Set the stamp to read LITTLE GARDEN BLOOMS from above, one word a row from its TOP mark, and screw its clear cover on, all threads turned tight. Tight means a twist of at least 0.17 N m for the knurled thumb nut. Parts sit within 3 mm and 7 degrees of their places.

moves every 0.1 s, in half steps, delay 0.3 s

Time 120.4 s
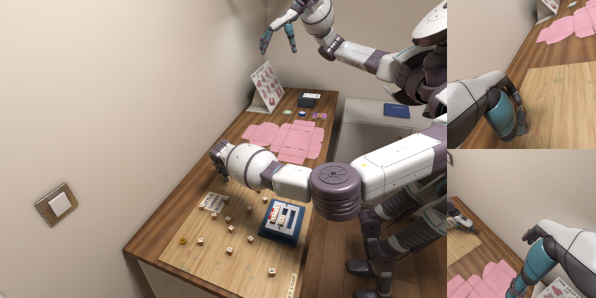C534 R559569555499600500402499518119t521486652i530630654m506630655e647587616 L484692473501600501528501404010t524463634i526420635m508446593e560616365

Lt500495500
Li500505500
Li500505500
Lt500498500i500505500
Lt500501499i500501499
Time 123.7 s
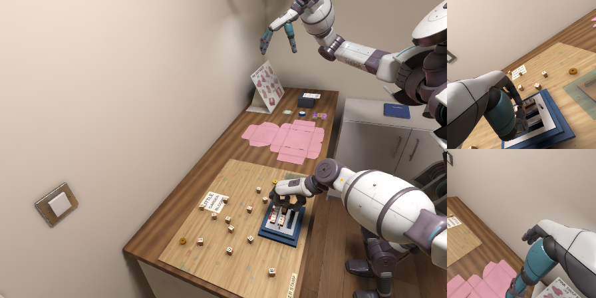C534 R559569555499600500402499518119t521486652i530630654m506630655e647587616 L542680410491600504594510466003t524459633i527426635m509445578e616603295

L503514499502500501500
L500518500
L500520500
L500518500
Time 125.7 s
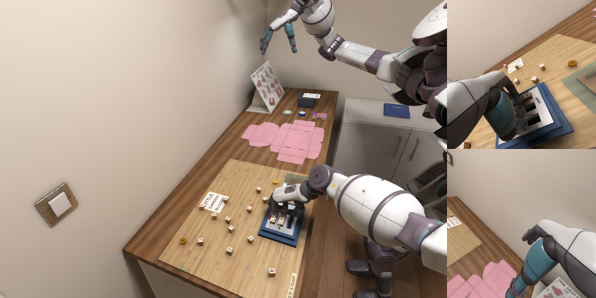C534 R559569555499600500402499518119t521486652i530630654m506630655e647587616 L542687409499600502594502466003t524459633i527426635m509445578e614605297

hold
L501498498t500496499i500504499
L503498499t500500501i500501500
L505498498t500501500i500499500
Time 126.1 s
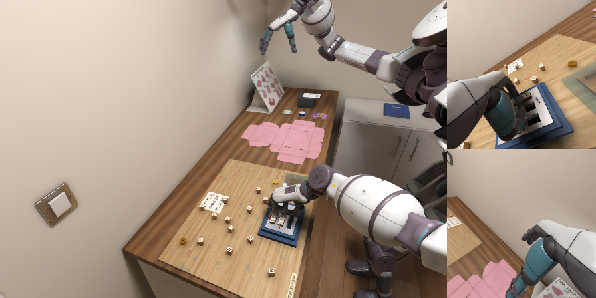C534 R559569555499600500402499518119t521486652i530630654m506630655e647587616 L542687409499600502594502466003t524459633i527426635m509445578e614605297

L506494496
L505482498t500502499i500499499
L495470496t500502500i500499499
L453470487500492500500t500503500i499496500m500501504e487484505
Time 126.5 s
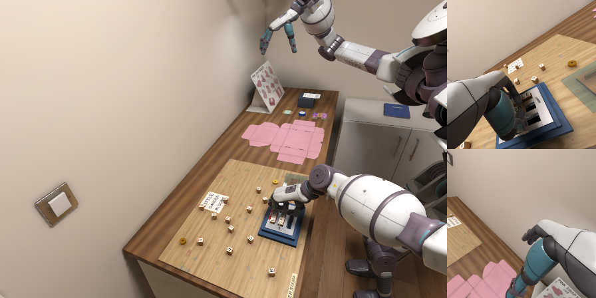C534 R559569555499600500402499518119t521486652i530630654m506630655e647587616 L543686408499600502594502466005t524460633i527425636m509445578e615604296

L408480475501484498500m500502508
L385492470501480498500m500501511
L381498469498480499500i500499500m500501509
L382500467498480499500m500499506e453500530
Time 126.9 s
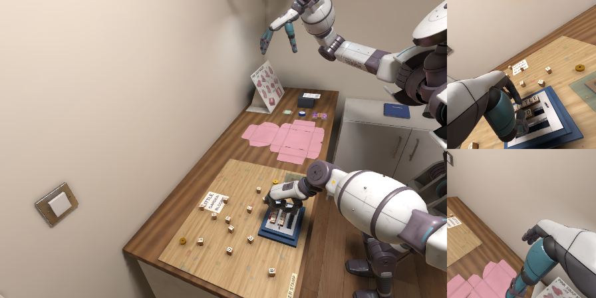C534 R560569555499600500402499518119t521486652i530630654m506630655e647587616 L534681405499600502596502472008t524462633i526422635m509446582e612602298

L384498467500478500500m500499504e451498534
L384498467499478502500e450500538
L381496469497480501500e448502542
L381502469497480501500e447506545
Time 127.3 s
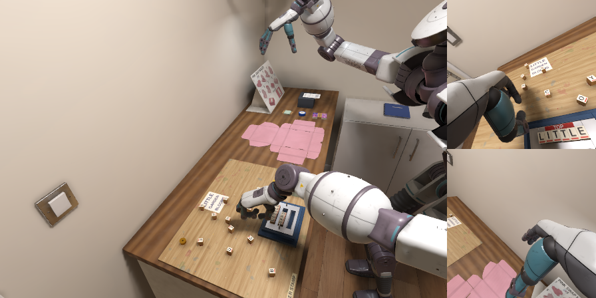C534 R559569555499600500402499518119t521486652i530630654m506630655e646587616 L508681398501600502599500487010t524463633i526421635m509446591e602602304

L381504469499478502500e445506549
L386516468499478502500e446512553
L397524471497482501500e450514553
L432532481497488501500e464514541
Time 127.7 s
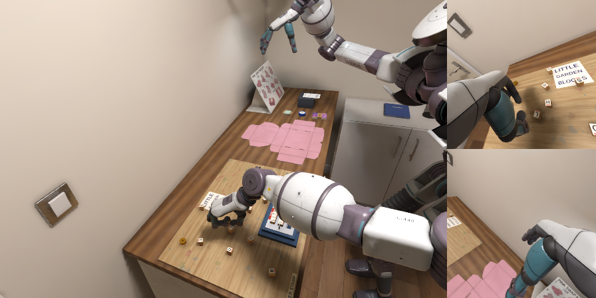C534 R559569555499600500402499518119t521486652i530630654m506630655e646587616 L482681391501600502600499503010t524463633i526421635m509446593e591603314

L467534491498494504500
L489522495
hold
hold
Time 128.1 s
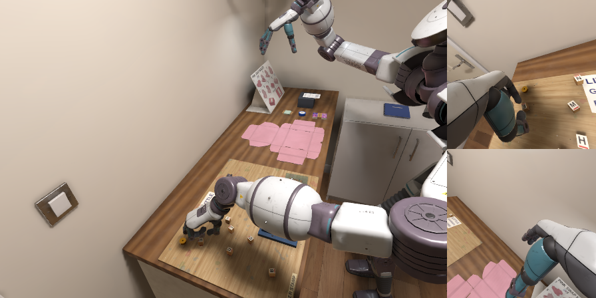C534 R559569555499600500402499518119t521486652i530630654m506630655e646587616 L466687386501600501599499512010t524463633i526421635m509445593e583606323

hold
hold
hold
L490512504
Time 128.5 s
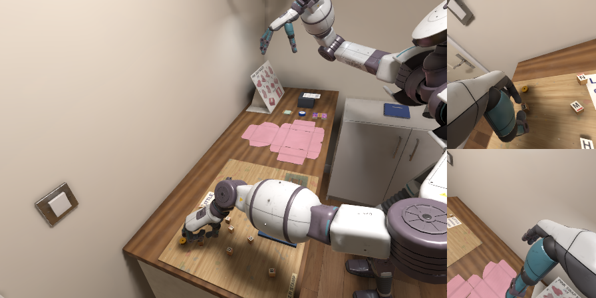C534 R559569555499600500402499518119t521486652i530630654m506630655e646587616 L466688386500600501599500513010t524463633i526421635m509445593e583606323

L480520507
L483522504
L493516501
L500508500
